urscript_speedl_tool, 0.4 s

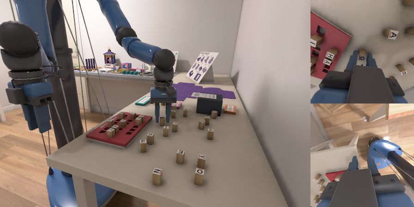R -316 207 399, 0 100 0, -94 0 35, 30. L 33 261 577, 0 100 0, 100 0 5, 30. Base. Camera 289, 1 32 95, 100 -2 0

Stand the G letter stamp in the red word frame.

speedl(in_tool([0.000, 0.000, 0.000, 0.00, 0.00, 0.00]), a=5) # right
rq_move(174) # right
speedl(in_tool([0.000, 0.000, 0.000, 0.00, 0.00, 0.00]), a=5) # left
rq_move(255) # left
set_base([0.000, 0.000, 0.000])
